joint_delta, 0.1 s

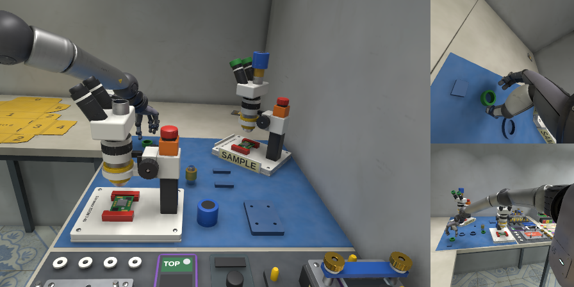R joints 82 55 62 47 -68 -25 -1, 596 -466 46, 0 0 -100, 98 -21 0, 49, tips 12 8 104, 20 70 105, 5 70 105, -8 34 55. Torso joints 819. Base. Camera -181 -867 413, 89 19 -42, 24 -97 7

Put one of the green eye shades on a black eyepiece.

R493494505490507502493501t500500500i500500500m500500500r500500500 B500500500
